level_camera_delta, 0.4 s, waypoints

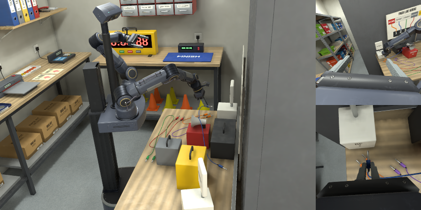R 272 1049 2056, 40 91 -11, -25 0 -97, 13. L -156 640 2392, 93 20 -31, -36 34 -87, 110. Base. Camera 1957, -3 45 89, 100 8 0

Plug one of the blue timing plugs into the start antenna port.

R508540531500500500487 L500500500500500500500 B500500500
